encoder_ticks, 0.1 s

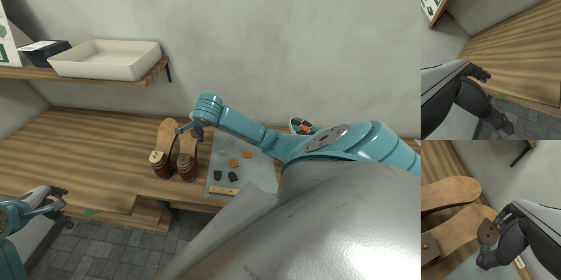R joints 27 38 -23 132 16 -110 58, 436 -278 211, 1 -1 -100, 91 -42 2, 29, tips 16 17 107, 16 78 108, 6 44 63. L joints 25 9 -15 120 4 -101 17, 483 184 186, 0 0 -100, -100 0 0, 96, tips 15 12 123, 21 -106 124, 4 -106 125. Torso joints 358. Base. Head -42 49. Camera 109 -52 629, 48 -44 -76, -67 -74 0
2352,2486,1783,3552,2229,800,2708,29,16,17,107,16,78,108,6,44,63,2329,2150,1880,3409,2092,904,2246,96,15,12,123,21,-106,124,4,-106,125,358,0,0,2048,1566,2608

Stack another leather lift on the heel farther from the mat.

2434,2453,1669,3523,2196,739,2809,14,17,27,105,17,67,105,6,44,63,2330,2149,1881,3410,2093,903,2246,96,15,12,123,21,-106,124,4,-106,125,357,0,0,2048,1568,2608
